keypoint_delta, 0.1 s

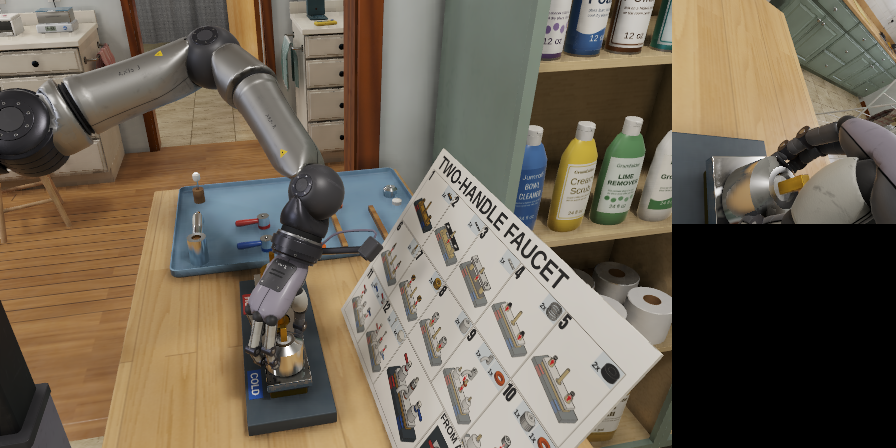R -73 478 511, 0 100 -2, -58 -2 -82, 41, tips 13 9 104, 20 62 106, 5 63 105, -9 36 47. Base. Camera 1438, -1 50 86, 100 1 0

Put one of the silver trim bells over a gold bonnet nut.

R500502500493500488509500512t501516498i499492499m500492498r500500500 B500500500
